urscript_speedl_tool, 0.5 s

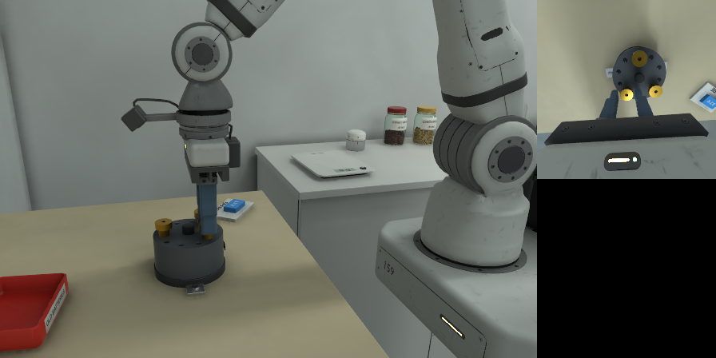R -83 255 571, -1 100 0, -25 0 97, 29. Base. Camera 343, 0 32 95, 100 -1 0

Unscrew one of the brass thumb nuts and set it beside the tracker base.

speedl(in_tool([0.000, 0.000, 0.001, 0.00, 0.01, 2.23]), a=5)
rq_move(187)
set_base([0.000, 0.000, 0.000])
